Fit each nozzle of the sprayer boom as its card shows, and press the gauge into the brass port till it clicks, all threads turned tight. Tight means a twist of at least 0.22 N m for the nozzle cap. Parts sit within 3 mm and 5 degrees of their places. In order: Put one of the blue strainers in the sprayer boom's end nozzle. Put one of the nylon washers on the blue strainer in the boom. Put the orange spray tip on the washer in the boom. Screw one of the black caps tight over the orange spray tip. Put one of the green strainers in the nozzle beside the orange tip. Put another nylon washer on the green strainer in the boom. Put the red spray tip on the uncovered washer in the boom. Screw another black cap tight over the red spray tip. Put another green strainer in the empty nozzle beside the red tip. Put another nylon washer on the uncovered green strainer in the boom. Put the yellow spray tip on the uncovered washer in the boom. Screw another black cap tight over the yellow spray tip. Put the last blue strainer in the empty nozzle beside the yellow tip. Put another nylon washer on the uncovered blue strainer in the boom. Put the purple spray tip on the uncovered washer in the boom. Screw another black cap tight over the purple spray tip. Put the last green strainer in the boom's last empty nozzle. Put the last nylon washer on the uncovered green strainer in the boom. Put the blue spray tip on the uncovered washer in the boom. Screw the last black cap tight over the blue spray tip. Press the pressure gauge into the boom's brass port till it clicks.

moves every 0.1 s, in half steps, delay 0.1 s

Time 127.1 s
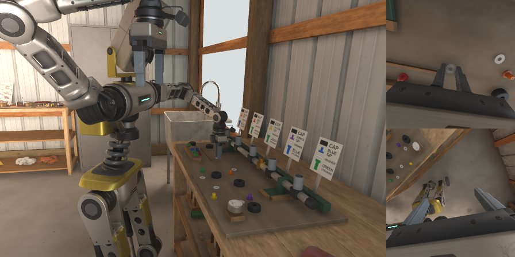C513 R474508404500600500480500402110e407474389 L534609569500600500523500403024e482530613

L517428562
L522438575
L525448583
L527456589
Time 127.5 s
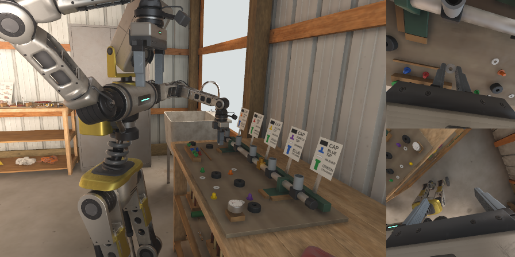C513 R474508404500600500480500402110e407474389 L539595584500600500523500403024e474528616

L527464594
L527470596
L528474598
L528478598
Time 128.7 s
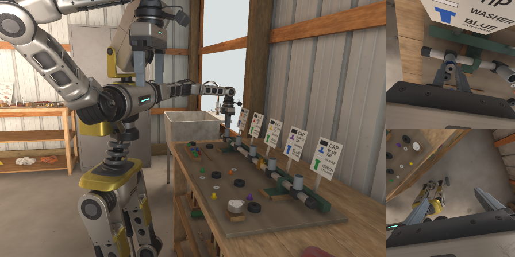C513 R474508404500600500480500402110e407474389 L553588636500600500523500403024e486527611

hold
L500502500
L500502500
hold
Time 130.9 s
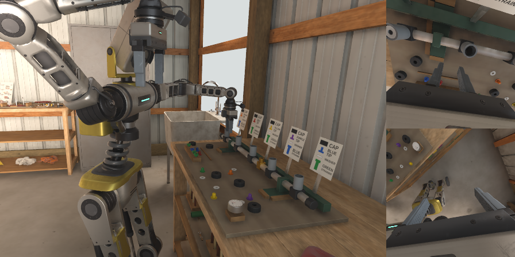C513 R474508404500600500480500402110e407474389 L550586593500600501523500403035e481526613

L494512391
L492514393
L492518393
L492520393
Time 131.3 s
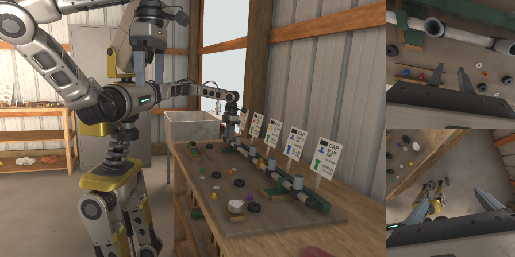C513 R474508404500600500480500402110e407474390 L548589569500600500523500403035e489525609

L493522394
L492526395e556494458
L492530395
L493536400
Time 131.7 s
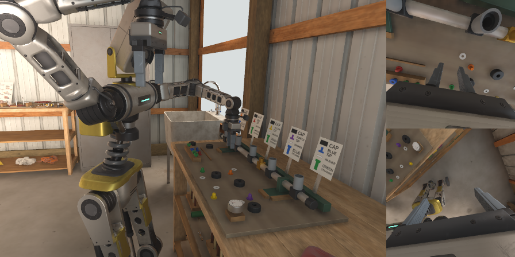C513 R474508404500600500480500402110e407474390 L547594547500600500523500403035e501525600

L493548404
L495554420
L495554445
L498546470e520512473
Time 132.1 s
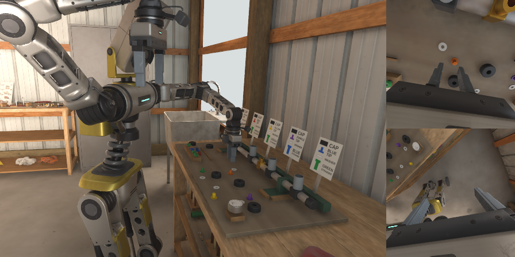C513 R474508404500600500480500402110e407474390 L545605530500600500523500403035e511529589

L499532488
L502516499
hold
hold
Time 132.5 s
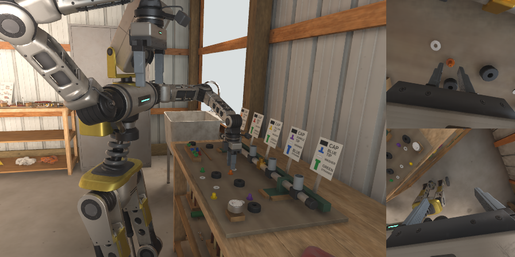C513 R474508404500600500480500402110e407474390 L545610528500600500523500403035e512530587

L500500500
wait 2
L500512500
L500526500
L500528500
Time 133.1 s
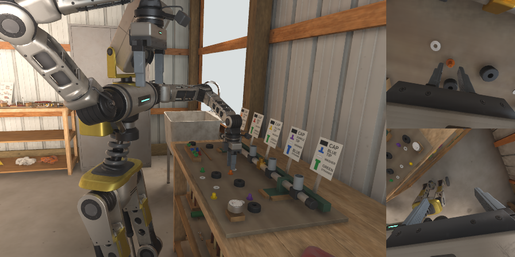C513 R474508404500600500480500402110e407474390 L545612528500600500523500403035e512531587

L500524500
L500514500
L500508500
hold
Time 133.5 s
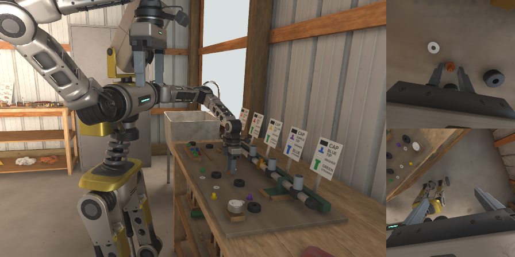C513 R474508404500600500480500402110e407474390 L545616528500600500523500403035e513533586

hold
hold
L500500500500500500475
hold
hold
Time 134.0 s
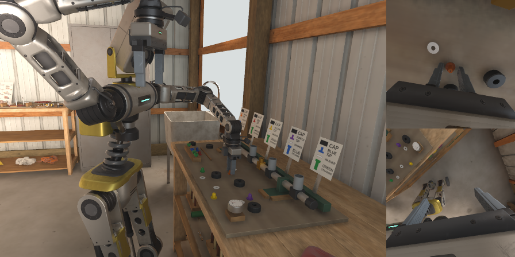C513 R474508404500600500480500402110e407474390 L545616528500600500523500403017e513533586

hold
L498490501
L500472503500500500496
L502448513
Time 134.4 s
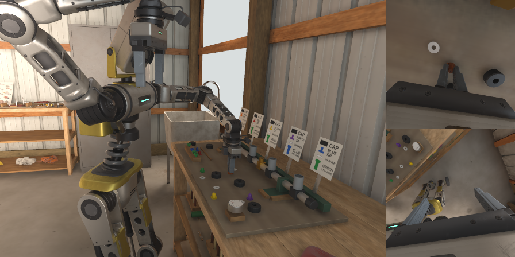C513 R474508404500600500480500402110e407474390 L545614528500600500523500403013e512532587

L503430532
L502424555
L504428575
L506440591e448476552
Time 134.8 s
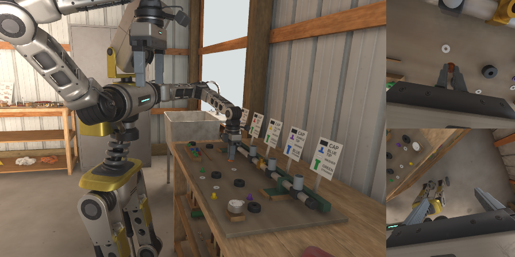C513 R474508404500600500480500402110e407474390 L546598539500600500523500403013e505527596

L507450600
L508456605
L509462606
L508468607
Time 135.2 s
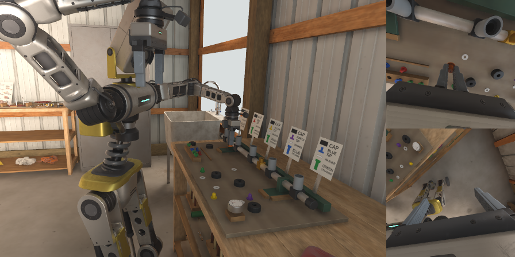C513 R474508404500600500480500402110e407474390 L548588562500600499523499403013e492525607

L508472607
L509474609
L509476609
L507480610
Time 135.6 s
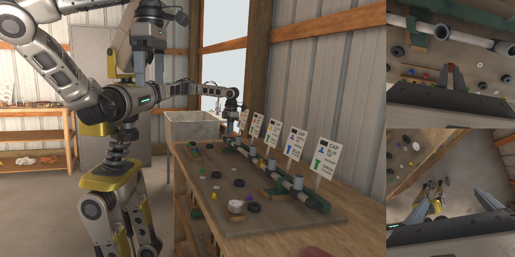C513 R474508404500600500480500402110e407474390 L550583585500600499523499403013e483526612

L508484612
L508486612
L510488611
L508490612e502492496
